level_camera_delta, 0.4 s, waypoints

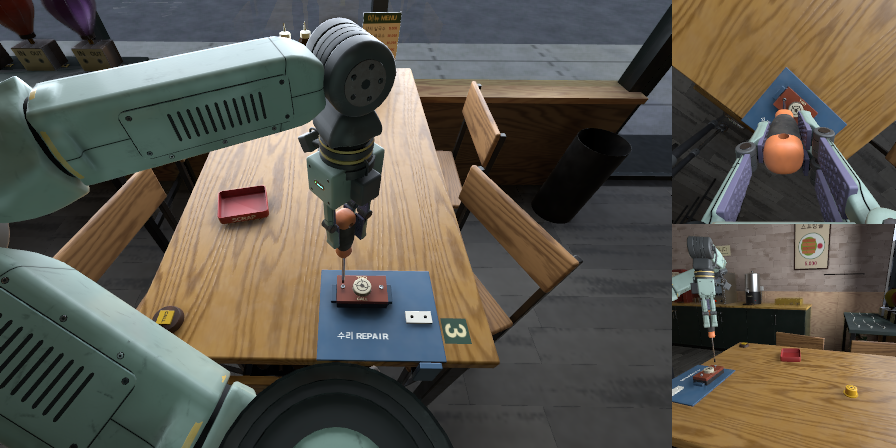R 12 379 306, 0 100 0, 76 0 65, 30. Base. Head 0 50. Camera 597, 0 77 64, 100 0 0

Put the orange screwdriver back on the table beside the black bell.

R459488495487517495491
